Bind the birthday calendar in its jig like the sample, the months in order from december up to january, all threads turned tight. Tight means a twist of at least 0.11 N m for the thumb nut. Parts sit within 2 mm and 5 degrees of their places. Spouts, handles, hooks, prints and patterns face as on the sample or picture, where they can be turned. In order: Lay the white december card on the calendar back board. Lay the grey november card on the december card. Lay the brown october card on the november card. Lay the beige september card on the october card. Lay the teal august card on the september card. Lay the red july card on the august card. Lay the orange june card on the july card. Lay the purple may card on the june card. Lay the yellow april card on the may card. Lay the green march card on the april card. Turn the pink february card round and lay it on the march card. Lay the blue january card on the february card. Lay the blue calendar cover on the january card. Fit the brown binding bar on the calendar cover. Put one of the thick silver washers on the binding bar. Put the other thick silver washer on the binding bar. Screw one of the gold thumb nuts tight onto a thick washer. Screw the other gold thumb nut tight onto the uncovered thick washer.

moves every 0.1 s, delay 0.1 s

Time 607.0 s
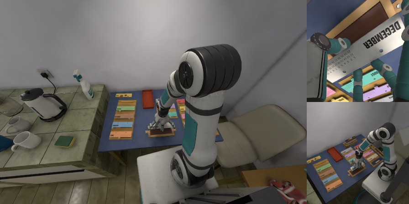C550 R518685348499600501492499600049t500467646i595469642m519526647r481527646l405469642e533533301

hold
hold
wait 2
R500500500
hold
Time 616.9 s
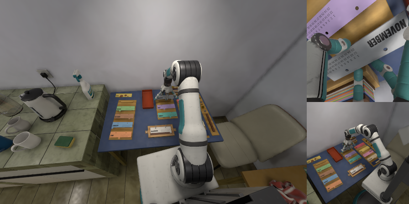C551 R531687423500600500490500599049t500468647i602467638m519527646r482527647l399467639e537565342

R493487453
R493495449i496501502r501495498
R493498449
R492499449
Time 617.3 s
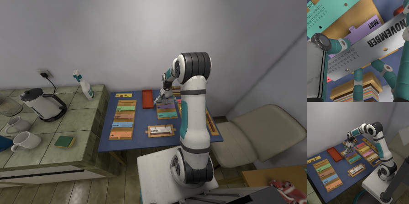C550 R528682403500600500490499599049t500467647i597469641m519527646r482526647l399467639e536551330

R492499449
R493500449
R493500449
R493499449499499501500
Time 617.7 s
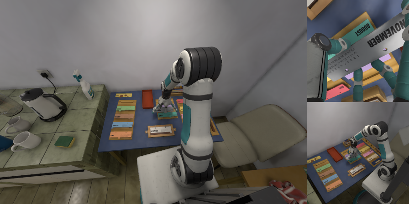C550 R525682381500600501490499599049t500467647i595469642m519527646r482526647l400467639e535541318

R492499449
R493500450499500500500
R493501453
R495503461
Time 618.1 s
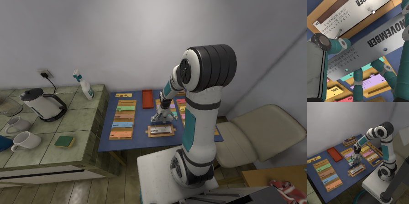C550 R521682357500600500489500599049t500467647i595469642m519527646r482526647l400467639e534534304

R496505470
R498507483
R500507493
R501505498
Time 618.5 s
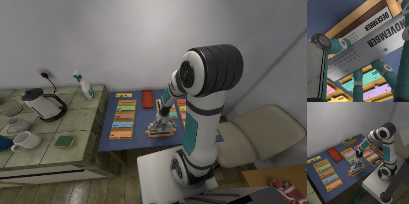C550 R520685349500600500489500599049t500467647i595469642m519527646r482526647l400467639e533533302

hold
hold
hold
R501501500
R501503500
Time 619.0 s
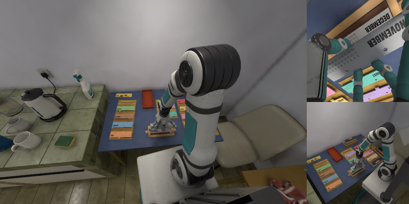C550 R520686349500600499489501599049t500467647i595469642m519527646r482526647l400467639e533533302

R501504500
R501503500
R501502500500500501500
R501502499
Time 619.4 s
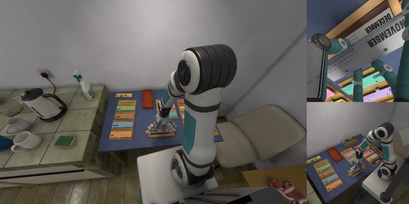C550 R520687349499600499489501599049t500467647i595469642m519527646r482526647l400467639e533534304

R501502499
hold
hold
hold
R501508499
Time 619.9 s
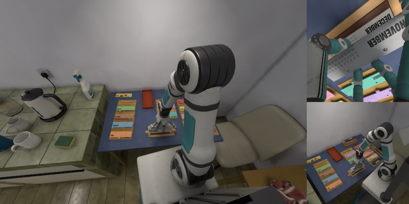C550 R520688349499600499489501599049t500467647i595469642m519527646r482526647l400467639e533535305

R500517499m500496499r501495499
R500523500500500499500
R501524500
R501519499
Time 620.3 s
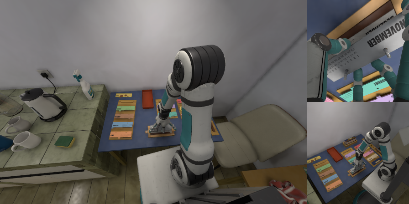C550 R520696349500600499489501599049t500467647i595469642m520527646r481526647l400467639e530540314

R501511499
R501505499
hold
hold
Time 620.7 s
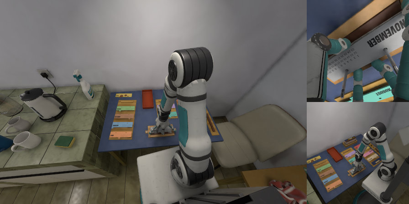C550 R520701348500600499489501599049t500468647i595469642m520527646r481526647l400467639e529542317

Rt500505498m499497499r501496499
Rt500502500m500499500r500499500
Rt500499500m501500500r500501500
Rm501500500
Rt500499500m501501500r499500500
Rt500499500r499501500
Rt500496500m502503500r497502500
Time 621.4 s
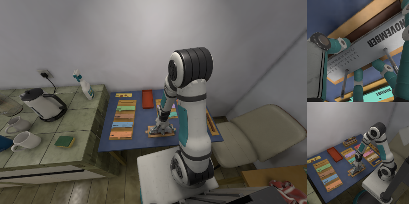C550 R520701349500600499489501599052t500466647i595469642m520528646r481528647l400467639e529542318

Rt500492500i506498497m504505500r495505500l496499497
Rt500492500i510497493m503504500r496504499l492497494
Rt500494500i512496492m501502500l492497493
Rt500499500i511497492l492498493
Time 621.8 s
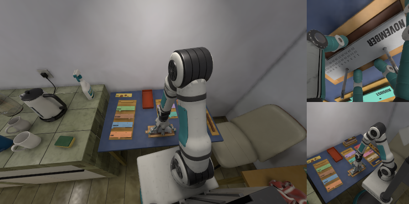C550 R520701348500600499489501599063t500460647i601467639m523532647r477531647l396466637e529542318

Rt500502500i507498494l494498495
Ri504499497
Ri503499497
Ri503499497
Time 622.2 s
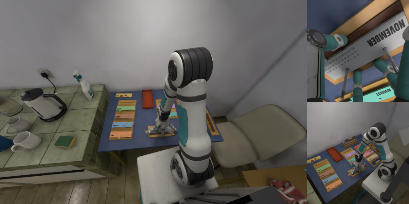C550 R520701348500600499489501599064t500460646i611464631m523533647r476533646l388463629e529542318

R501498500
R501496500
R501489499
R501481498
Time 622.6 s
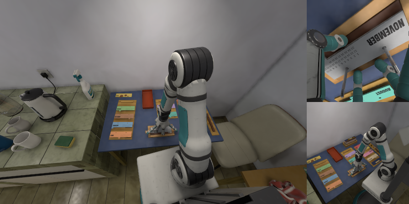C550 R520700349500600499489501599064t500460646i613463629m523533647r476533646l387463629e530540315

R501470499
R500464499
R497468501
R491477504
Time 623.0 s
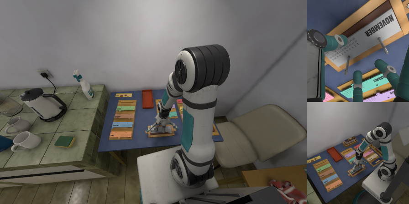C550 R519687349500600499489501599064t500460646i613463629m523533647r476533646l387463629e533533302

R477487510
R464494514500501500500
R455498518500502500500
R451499519
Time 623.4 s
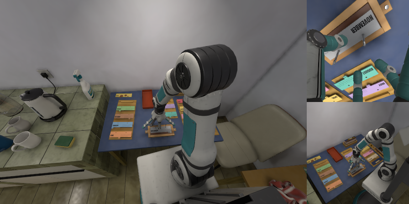C550 R507682353500600499490501600064t500460646i613463629m523533647r476533646l387463629e528534303

R450499519500501501500
R451499520500502501500
R451500520
R451500519500501501500
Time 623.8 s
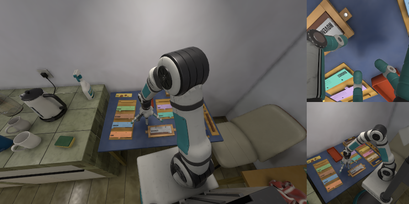C550 R488682361500600499492501600064t500460646i613463629m523533647r476533646l387463629e520538308

R451499519501502501500
R451499520
R451500520500501500500
R451501519500501500500
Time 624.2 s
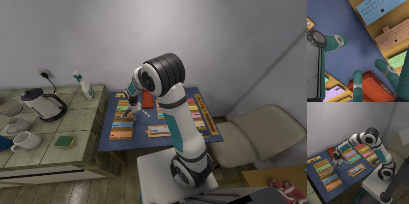C550 R466682369500600500495500600064t500460646i613463629m523533647r476533646l387463629e509546314

R452506518501502501500
R456512517
R467519513
R479522508500501501500
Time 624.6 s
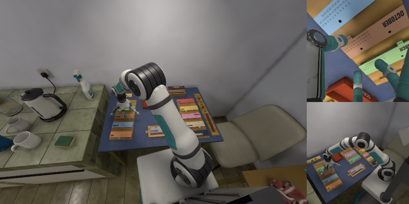C550 R443686378501600500497500600064t500460646i613463629m523533647r476533646l387463629e495560321

R491519504
R498512501
R501505500
hold
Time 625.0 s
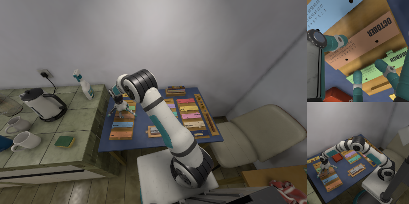C550 R439694380500600499498501600064t500460646i613463629m523533647r476533646l387463629e493565323

R501499499
hold
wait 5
R502505500t500501500m499499500
R502512500501500500500t500505499i497501503m498496499r502497499l502501502
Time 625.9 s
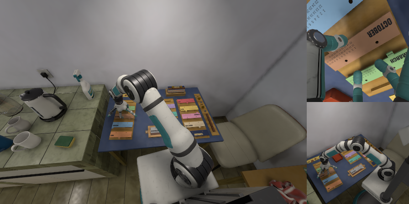C550 R439694380500600500498500600064t500460646i613463629m523533647r476533646l387463629e492566324

R502516500t500501500i499500500m500499500r501500500l500500499
R501515499i500500499r500500501l499500499
R501511499
R501506499
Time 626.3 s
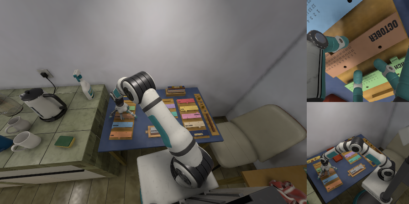C550 R439700380500600500498500600061t500462646i611464630m523531646r477532646l388464630e491568325

R501502499i500500501
Ri501500500
hold
hold
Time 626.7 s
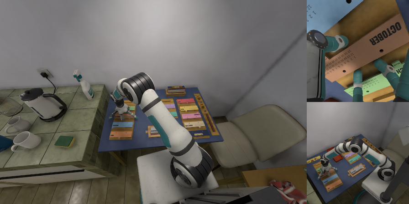C550 R439702380500600500498500600062t500461646i613463629m523531646r477532647l387463629e490570325

Rt500503500m498498500r503496499
Rt500504500m497496500r504495499
Rt500504500r503495500
Rt500504500m497496500r503496500
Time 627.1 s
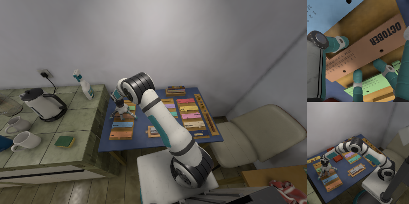C550 R439702380500600500498500600057t500464646i611464631m522530646r479529646l387463629e490570325

Rt500504500m497496500r503496500
Rt500499500m497496500r501498500
Rt500502499i501499499m499498499r501498499l501500501
Rt500506498i499500501m498497498r502496498l506502505
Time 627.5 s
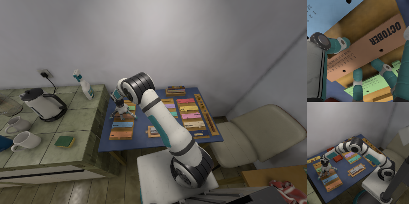C550 R439702380500600500498500600050t500465647i611464631m519526647r481526647l387463629e490570325

Ri496501503m499498499
Ri495502505r502497499l506502505
Ri495502504m499497499l506502505
Ri494502505l506502505
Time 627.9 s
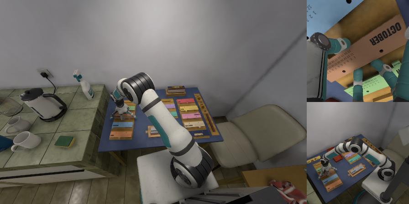C550 R439702380500600500498500600049t500467646i607465635m519526647r482526646l393465634e490570325

Ri495502504m499496499r501496499l506502504
R501495500l506502504
R501489500i499500500l505502503
R502479499i499500500l505501503
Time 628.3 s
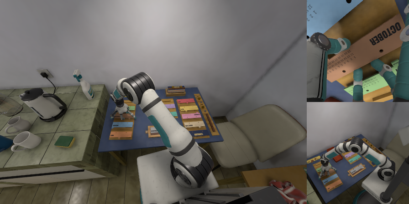C550 R439701380500600500498500600049t500467646i601467639m519526647r482526646l401468639e491569325

R503467498i498500501l503501502
R511460495500499500500i496501502
R522462491
R534472486500499500500i496501502
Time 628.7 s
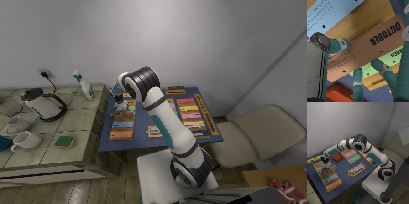C550 R442687378500600501497499600049t500467646i598468640m519526647r482526646l404469642e495561321

R544484482500499500500
R550493480499498500500
R551498479
R551499479500499499500
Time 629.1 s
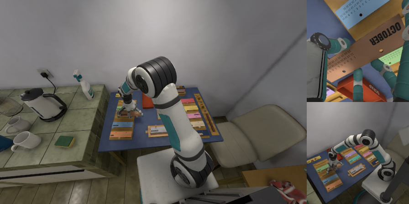C550 R463681370499600500495500600049t500467646i596468641m519526647r482526646l404469642e508546314

R551499478500498499500
R551499478
R551499479500499500500r500496499
R551499479500498500500
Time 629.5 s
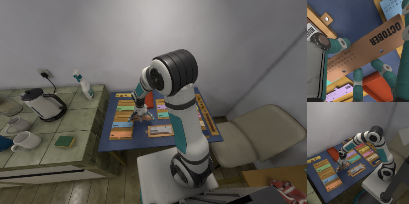C550 R485681361499600500492499600049t500467646i596468641m519526647r481526646l404469642e519538308

R551499479
R550499480500499499500
R549500480500498499500
R544502481
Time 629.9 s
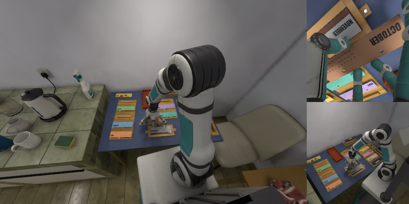C550 R507682353499600500490500599049t500467647i596468641m519526647r481526646l404469642e529534301

R536504485
R525506490
R513508495
R505507498
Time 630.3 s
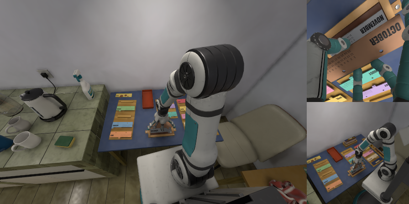C550 R518684349500600500489500599049t500467647i596468641m519526647r481526646l404469642e533533300

hold
hold
Rm500495498
hold
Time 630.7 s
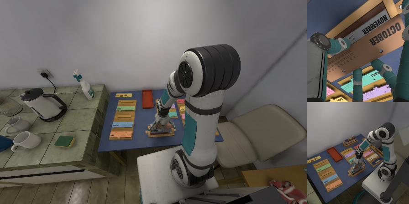C550 R518685348500600500489500599049t500467647i596468641m519526646r481526646l404469642e533533301

R501500500499499501500
R500503500
R500505500
R500504500
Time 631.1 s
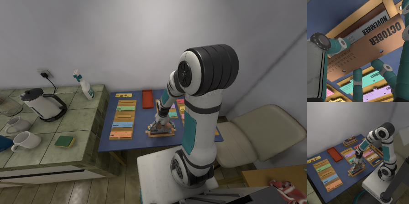C550 R518687348499600499488501599049t500466647i596468641m519525646r481526646l404469642e532534303

R501502500
R501502499t500506498m499497499r500496499
R501502499
hold
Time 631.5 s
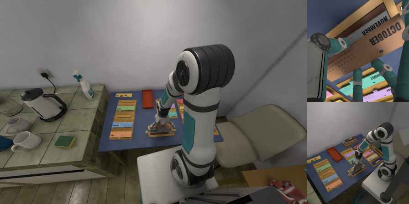C550 R518688348499600499488501599049t500466647i596468641m519526646r481526646l404469642e532534304

hold
hold
R501508499
R501518499
R501524500
